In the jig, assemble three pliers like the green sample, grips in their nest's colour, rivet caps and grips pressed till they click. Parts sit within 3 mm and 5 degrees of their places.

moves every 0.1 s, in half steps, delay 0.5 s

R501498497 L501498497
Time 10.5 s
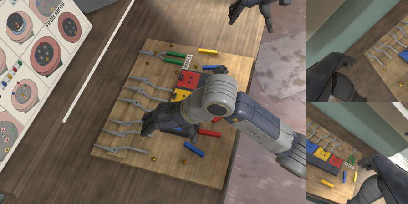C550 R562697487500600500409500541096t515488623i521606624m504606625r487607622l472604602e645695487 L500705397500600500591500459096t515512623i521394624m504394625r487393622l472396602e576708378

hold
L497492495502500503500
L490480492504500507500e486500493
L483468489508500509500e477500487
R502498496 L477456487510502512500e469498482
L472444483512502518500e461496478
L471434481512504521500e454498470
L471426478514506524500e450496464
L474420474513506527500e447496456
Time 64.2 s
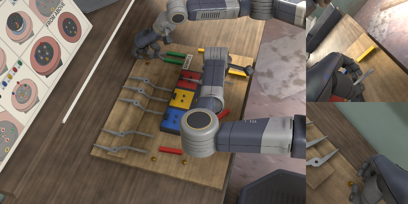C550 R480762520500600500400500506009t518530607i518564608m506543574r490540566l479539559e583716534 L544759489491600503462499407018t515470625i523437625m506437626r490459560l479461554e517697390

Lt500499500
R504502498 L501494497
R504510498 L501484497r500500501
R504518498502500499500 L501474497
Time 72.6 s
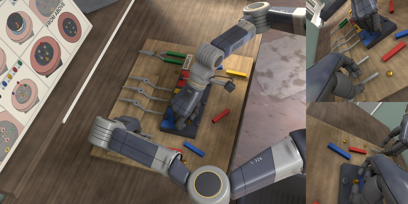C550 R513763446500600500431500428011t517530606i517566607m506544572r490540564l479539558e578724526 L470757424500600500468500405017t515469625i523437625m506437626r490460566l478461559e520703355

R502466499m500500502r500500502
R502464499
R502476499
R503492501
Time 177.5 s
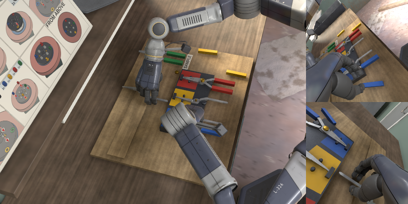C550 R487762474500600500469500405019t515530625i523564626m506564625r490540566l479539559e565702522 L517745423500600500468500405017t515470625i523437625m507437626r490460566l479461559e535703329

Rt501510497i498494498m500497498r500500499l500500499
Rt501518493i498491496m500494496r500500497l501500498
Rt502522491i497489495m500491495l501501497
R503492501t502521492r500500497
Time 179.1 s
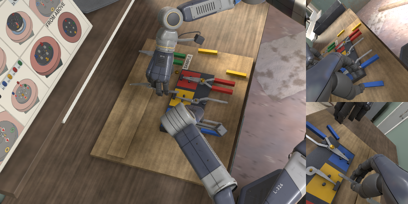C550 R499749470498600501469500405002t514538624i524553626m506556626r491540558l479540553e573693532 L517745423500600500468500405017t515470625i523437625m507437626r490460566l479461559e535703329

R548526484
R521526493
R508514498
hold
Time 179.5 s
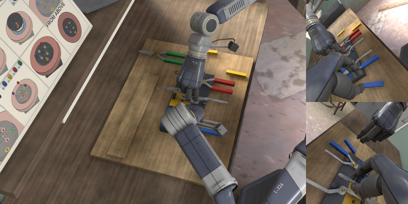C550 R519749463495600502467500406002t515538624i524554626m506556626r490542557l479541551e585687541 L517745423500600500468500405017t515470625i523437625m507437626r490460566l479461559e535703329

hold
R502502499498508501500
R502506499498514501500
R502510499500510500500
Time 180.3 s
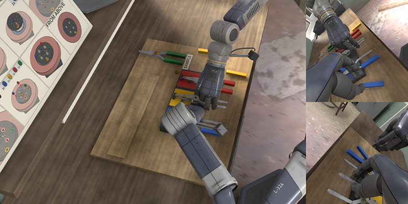C550 R534755458494600502465500406002t515538625i524554626m506556625r490542556l478541551e589686543 L517745423500600500468500405017t515470625i523437625m507437626r490460566l479461559e535703329

R502506499
hold
hold
hold
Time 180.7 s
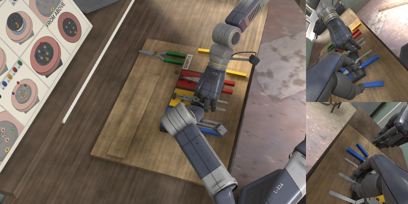C550 R534757458495600502460499408002t515538625i524554626m506556625r490542556l478541551e589685542 L517745423500600500468500405017t515470625i523437625m507437626r490460566l479461559e535703329

R503500501t502510497i499495499m500495498
Rt499500500i500499500m500499500
Rt500498500i500501500m500501500
Rt500498500i500503500m500503500
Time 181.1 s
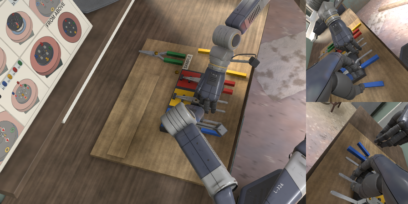C550 R534759458494600502460499408002t515538625i524554626m506555625r490542556l478541551e588686542 L517745423500600500468500405017t515470625i523437625m507437626r490460566l479461559e535703329

Rt500497499i500504499m500504499
Rt500494500i500509500m500507500r500499502l500499502
Rt500495500i499507500m500505500r500497503l501497503
Ri499505500r500498506l500498505
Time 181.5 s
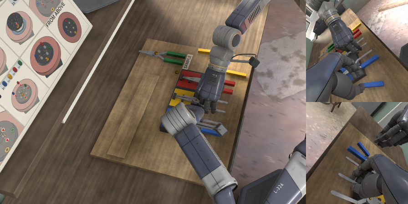C550 R534759458494600502460499408003t515537625i525554626m506556626r490542556l478541551e588686542 L517745423500600500468500405017t515470625i523437625m507437626r490460566l479461559e535703329

Rr500499504l500499503
Rr500500503l500500502
R502494499r500500502l501500502
R502484499r500500502
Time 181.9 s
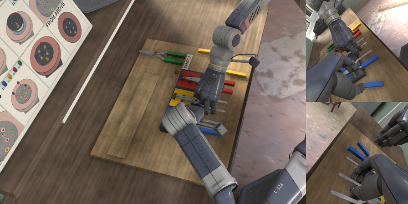C550 R534759458494600502460499408015t515532625i525561626m506562625r490542557l478541552e588686542 L517745423500600500468500405017t515470625i523437625m507437626r490460566l479461559e535703329

R502476499r500500502
R502472499r500500502l500500502
R503478501r500500502
Rr500500502
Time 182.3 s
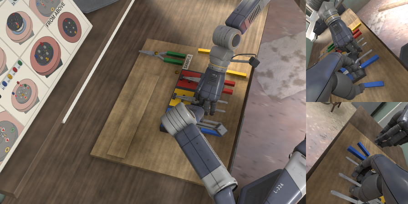C550 R534759458494600502460499408019t515530625i524563626m506563626r490540562l478539556e588686542 L517745423500600500468500405017t515470625i523437625m507437626r490460566l479461559e535703329

Rl500500501
hold
hold
hold
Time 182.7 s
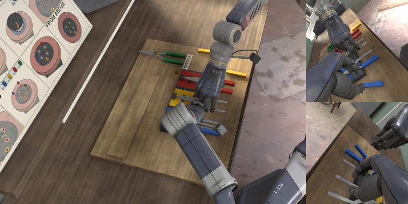C550 R534754458494600502460499408019t515530625i524563626m506563626r490540565l479539558e589684543 L517745423500600500468500405017t515470625i523437625m507437626r490460566l479461559e535703329

hold
R500500500
hold
R502500499
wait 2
Rt500499500i500502500
Rt500490501i499512502m500493494
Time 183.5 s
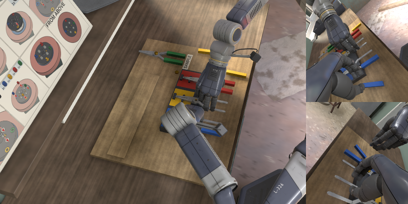C550 R534753458494600502460499408019t515530625i524563626m506563626r490540566l478539560e589684543 L517745423500600500468500405017t515470625i523437625m507437626r490460566l479461559e535703329

Rt500476502i497527502m499481476
Rt500465499i496535499m500482461
Rt500468497i493530496m500488462
Rm501499475
Ri496506498m501500487
hold
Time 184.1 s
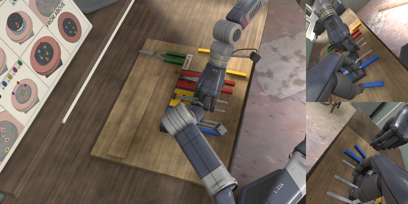C550 R533754458494600502460499408025t515525625i523571627m506559622r490540566l478539560e589684543 L517745423500600500468500405017t515470625i523437625m507437626r490460566l479461559e535703329

Rm500500497
R495498512500506500500t500512501i499492501 L503504501500508500500t500503500i500497500m500497500
R481496537499516498500t501516500i500489502e519494510 L503512501500520500500
R468494560497524499500t500515498i500488501e527498513 L501524502500532500500
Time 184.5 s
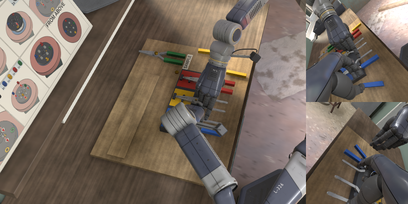C550 R533754458494600502460499408070t515490623i516605624m506543579r490540566l478539560e589684543 L517745423500600500468500405017t515470625i523437625m507437626r490460566l479461559e535703329

R460494575497530499500t500511492i500487493e533502516 L501538502500542500500
R455496582496534497500t501512484i500489489e530502514 L503544501500540500500
R456494584498534496500i501488483e526500511 L502540499500528500500
R456494584499534498500t501511490i501490488e523496508 L502528499498516501500
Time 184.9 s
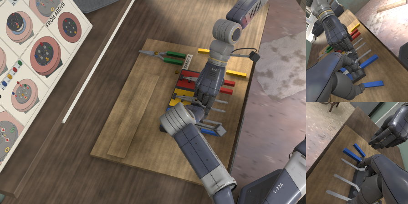C550 R532753460494600502457499410063t515495624i515600625m506544574r490540566l478539560e590684543 L517746423500600500464500407020t515471625i523436625m507435626r490460566l479461559e535703329

R455494582499534498500t500511496i501489493e514494504 L504512498
R455494582499534498500t501510498i501490498e508494503
R455496582499534498500t501507499i501495500e503498501
R460512575499530498500t501504500i501495500e495504498 L500500500
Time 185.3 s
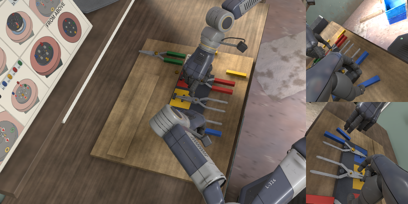C550 R523752477497600501437498422036t516513613i515583617m506544574r490540566l478539560e597683546 L517754423501600500440501420023t515472625i523434625m507434626r490460566l479461559e531707335

R470534559501522497500t499495500i500499500e487520498
R479546538502514499500t500498499i501494498m500500498r500501498l501501498e488530499
R491548518501510502500t500501500i500498500m500500501r500501500l501500500e490524498
R498536505m500500501
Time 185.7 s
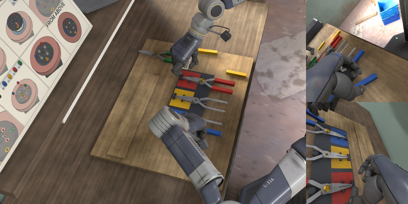C550 R513751495499600500419499441017t517525606i517570607m506544574r490540566l478539560e600682547 L517757423500600500436500423023t515472625i523434625m507434626r490460566l479461559e530709337

R502516499t500500501i500500501m500500501r500500501l500500501 L504498498
R501500497500500500500t500503499i500496499m500500498r500500499l500500499
Rt500501500i500501500m501500500r500499500l500500501
Ri500501500m500500501l500500501
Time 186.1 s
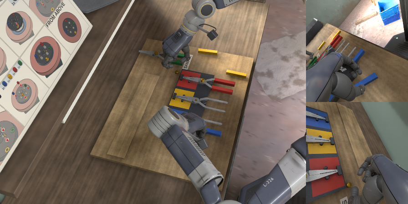C550 R507759507500600500411500454016t517524606i518566607m506544573r490540565l479539559e599686547 L517757423500600499436500423023t515472625i523434625m507434626r490460566l479461559e530708337

Rm500500501l500500501
hold
L503500501
hold
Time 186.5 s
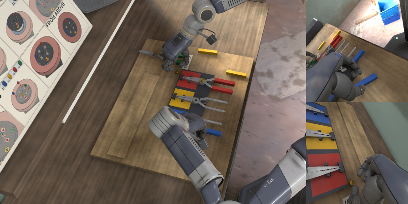C550 R506763507500600500411500455012t517527606i518564607m506543573r490541565l479539559e598688547 L517757423500600499436500423023t515472625i523434625m507434626r490460566l479461559e530709337

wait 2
R503506501
R503516501502500499500
R503520501
R502518499
R502514499
R502510499
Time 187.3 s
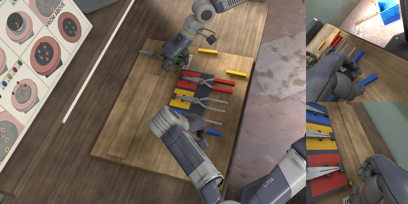C550 R506763507500600500411500455012t517528606i518566607m506543574r490540566l479539560e598688547 L517757423500600499436500423023t515472625i523434625m507434626r490460566l479461559e530709337

hold
hold
hold
Rt500505500i500495500
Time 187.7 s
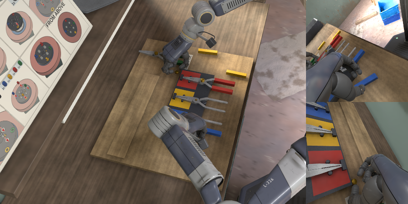C550 R506766507500600501411501455012t517528606i518566607m506543574r490540566l479539560e598690547 L517757423500600499436500423023t515472625i523434625m507434626r490460566l479461559e530709337

hold
hold
Ri500495500
Rt500501500
Rt500502500i500495500
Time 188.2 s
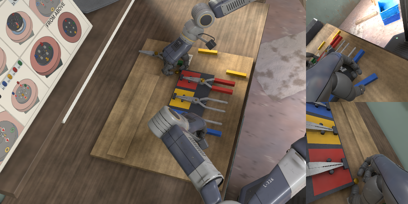C550 R506768507500600501411501455012t517528606i518566607m506543574r490540566l479539560e597691547 L517757423500600499436500423023t515472625i523434625m507434626r490460566l479461559e530709337

Ri500497500
Rt501501499i501498499l500500499
Rt501502498i501497498m500500497r500500497l500500497
Rl501500497
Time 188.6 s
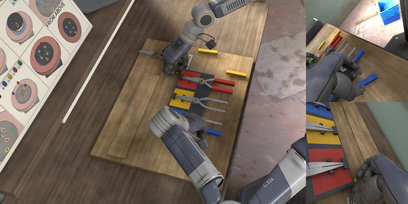C550 R506768507500600501411501455004t517533607i518560608m506543574r490540566l479539560e597691547 L517757423500600499436500423023t515472625i523434625m507434626r490460566l479461559e530709337

R502494499t500504498i500496498m500500497r500500497
R502484499m500500497r500500497l501501497
R502468499m500500497r500500497e503482501
R502450499m500500497r500500497e502468499
R508442485m500500497r500501497l500500498
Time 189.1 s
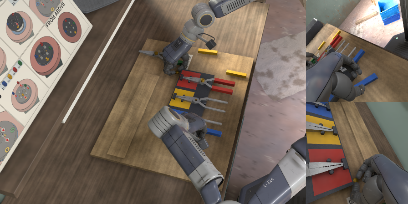C550 R506768507500600501411501455002t518533606i519558608m506543573r490540565l479539559e597691547 L517757423500600499436500423023t515472625i523434625m507434626r490460566l479461559e530709337

R516444458
R525458431m500500497l500501498
R533482413
R537496403m500501498r499501499l500501499e474476484
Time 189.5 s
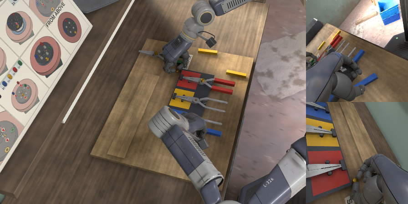C550 R506766507500600501411501455002t518534606i518557608m506543570r491540562l479540556e598689547 L517757423500600499436500423023t515472625i523434625m507434626r490460566l479461559e530708337

R536500402498500501500e467480481
R536502404e463478477
R534504410
R526510430
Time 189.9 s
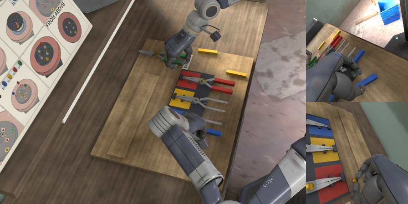C550 R509753499500600501411501455002t518534606i518557608m506543566r491541558l479540553e598679546 L517757423500600499436500423023t515472625i523434625m507434626r490460566l479461559e530709337

R517524459
R510526484
R504514495
hold
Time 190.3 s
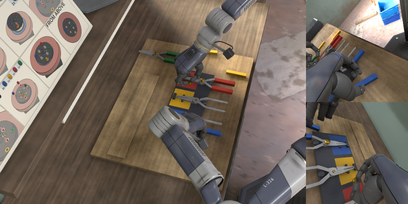C550 R516753480500600501411500455002t518534606i518557608m506544564r490541558l479541552e592672542 L517757423500600499436500423023t515472625i523434625m507434626r490460566l479461559e530709337

hold
hold
R504500503
R505502504
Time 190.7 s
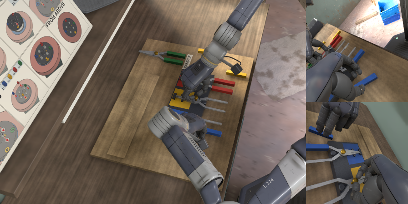C550 R521757467500600500411500455002t518534606i518557608m506544564r490541558l479541552e586675539 L517757423500600500436500423023t515472625i523434625m507434626r490460566l479461559e530709337

R504506503
R503506501
R502506499
R502504499
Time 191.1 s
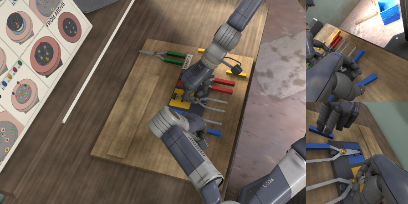C550 R521758468500600500411500455002t518534606i518557608m506544564r490541558l479541552e586676539 L517757423500600500436500423023t515472625i523434625m507434626r490460566l479461559e530709337

R502502499
hold
hold
R503502501t500505498i501494497m500500501r500501500
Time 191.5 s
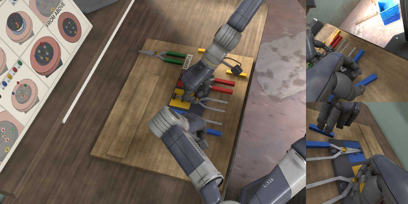C550 R521759468500600500411500455002t518534606i518557608m506544564r490541558l479541552e586676540 L517757423500600500436500423023t515472625i523434625m507434626r490460566l479461559e530709337

R503506501t501511495i502489494r500501501l500500501
R502512499t502517490i504483489r500501500e495504498
R502520499t502518489i504482488m500500499r500501499l500500499
R503530501
R503538501i504482489r500501498
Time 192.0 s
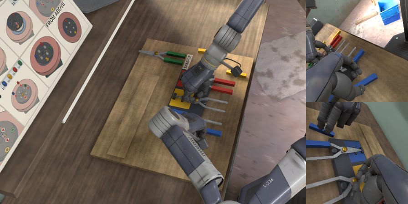C550 R521760468500600500411500455002t518534606i518557608m506544564r490541558l479541552e586677540 L517757423500600500436500423023t515472625i523434625m507434626r490460566l479461559e530709337

R503540501t503518491m500501499l500501499
R503544501
hold
R497498499500500500500
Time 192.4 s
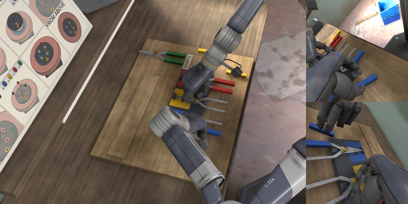C550 R521760468499600500411499455002t517534605i518558607m506544564r490543557l478541552e585677539 L517757423500600500436500423023t515472625i523434625m507434626r490460566l479461559e530709337

Rt504517493i503483493 L497500499
hold
hold
hold
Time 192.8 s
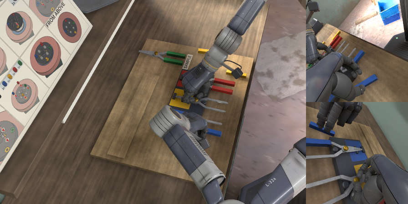C550 R521762468498600499411498455002t516535604i519558605m506545563r490543556l478542551e585679540 L518757423500600499436500423023t515472625i523434625m507434626r490460566l479461559e530709337

Rt502513493i502488493
Rt501504498i501496498
Rt500499500i500501500
Rt500497500i499502500
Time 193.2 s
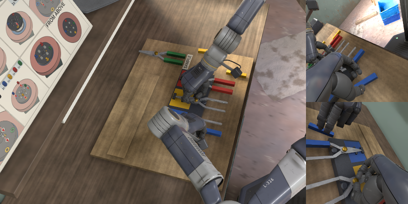C550 R520761468498600499411498455001t516535605i519556607m506545563r490543556l478542551e586679540 L517757423500600499436500423023t515472625i523434625m507434626r490460566l479461559e530709337

Rt500495501i499503500
R501502497t500495501i499505500m500500501
Rt501493501i498510501m500499505r500500503l500500503
Rt501493501i498510501m500498507r500498506l501498505
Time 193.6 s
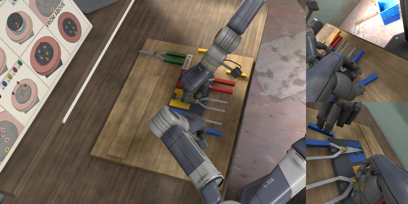C550 R520761468498600499411498455001t516535606i520556607m506545563r490543556l478542551e586679540 L517757423500600499436500423023t515472625i523434625m507434626r490460566l479461559e530709337

Rt502494501i498508501m500498508r500498504l501497506
Rt502496501i499505501m500500506r500498505l500499503
Rt501502500i500499501m500500504r500499505l501499504
Rt501510497i501491497m500500499r500499502l501500501
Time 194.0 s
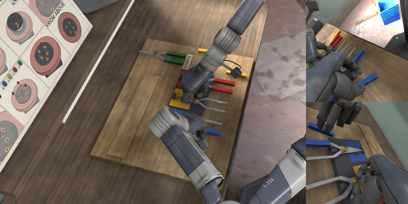C550 R520761468498600499411498455008t516530605i519560606m506545564r490543556l478542551e586679540 L517757423500600500436500423023t515472625i523434625m507434626r490460566l479461559e530709337

Rt502517494i503484494m500500497r500501498l501500498
Rt502518493i503483492m500500497r500500497l501500497
R499496498t502511496i501494498m500500497r500500497
R498484496t501497502i498509505m500499503r500500502l500500502
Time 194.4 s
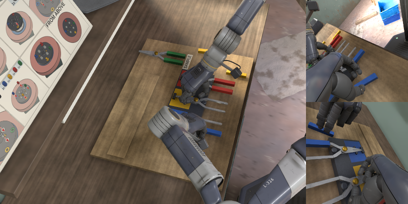C550 R520761468498600499411498455017t517524606i517568607m506543573r490541562l478540557e586679540 L517757423500600500436500423023t515472625i523434625m507434626r490460566l479461559e530709337

R498472496t501496501i498511505r500501503l500500502
R498462496i498511504e504464495 L502500499
R502464499t500498500i500503500m500501502r500500502l500500502
R502478499i500498499
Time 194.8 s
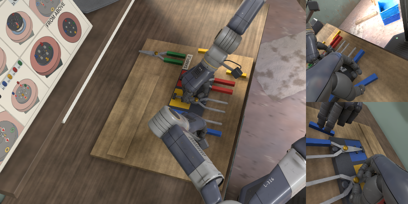C550 R521761468498600499411498455006t517530605i519558604m507543570r490541562l479540556e586679540 L517757423500600499436500423023t515472625i523434625m507434626r490460566l479461559e530709337

R503494501
Ri500498500r500499501
hold
hold
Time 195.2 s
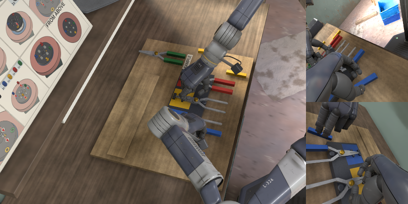C550 R520756468498600499411498455014t518527606i517569609m507542573r490541564l479540558e587675540 L517757423500600500436500423023t515472625i523434625m507434626r490460566l479461559e530709337

hold
hold
hold
R504500500502486499500
R504500500502470499500
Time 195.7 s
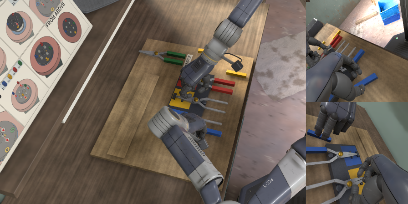C550 R520754468498600499411498455012t518527606i517566608m507543574r490540566l479540559e587673539 L517757423500600500436500423023t515472625i523434625m507434626r490460566l479461559e530709337

R502500499502458499500
R502500499502452499500
R502500499502450499500
R504500498500450500500
R504500498500458500500e496552505
R504500498500470500500
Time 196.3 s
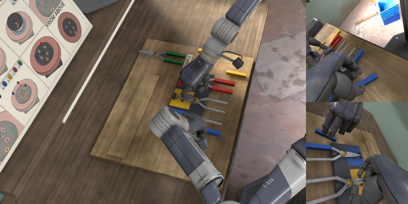C550 R521754468499600500418499442012t518527606i517566608m507543574r490540566l479540559e588672539 L517757423500600500436500423023t515472625i523434625m507434626r490460566l479461559e530709337

hold
R502500499500496500500
hold
hold
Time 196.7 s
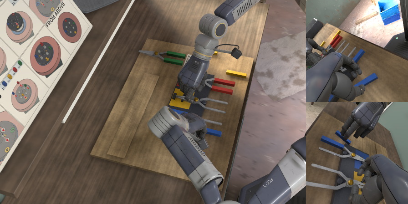C550 R521754468500600500441500419012t518527606i517566608m507543574r490540566l479540559e588684542 L517757423500600500436500423023t515472625i523434625m507434626r490460566l479461559e530709337

R502508499
R501516497502500499500
R502518499
R502516499
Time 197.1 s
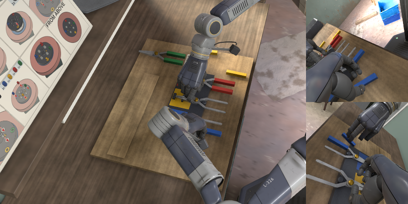C550 R521754467500600500453500412012t518527606i517566608m507543574r490540566l479540559e588688542 L517757423500600500436500423023t515472625i523434625m507434626r490460566l479461559e530709337

R500512500
R500508500
R503504501
hold
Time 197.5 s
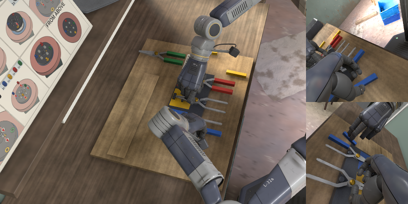C550 R521757467501600501453501412012t518527606i517566608m507543574r490540566l479540559e587689542 L517757423500600500436500423023t515472625i523434625m507434626r490460566l479461559e530709337

hold
hold
Rt500504500i501495500
hold
